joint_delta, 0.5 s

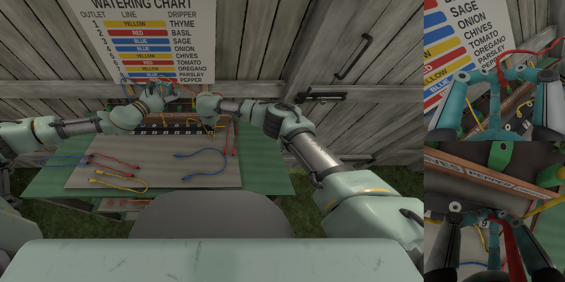R joints 75 3 -94 64 78 -88 -162, 652 0 66, 44 -10 -89, -23 -97 0, 4, tips 0 -19 144, 4 2 148, -5 3 147. L joints 80 56 -101 112 -26 -35 -135, 632 168 292, 85 -52 -5, -51 -85 16, 8, tips 0 26 131, 5 2 132, -4 0 132. Torso joints 426. Base. Head 0 53. Camera 98 2 633, 60 0 -80, 0 -100 0

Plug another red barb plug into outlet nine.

R501502500506508493504546t500531480i457475448m541476453 L501502499504502498499509t500491496i480506482m519509482 B500500500 E500500
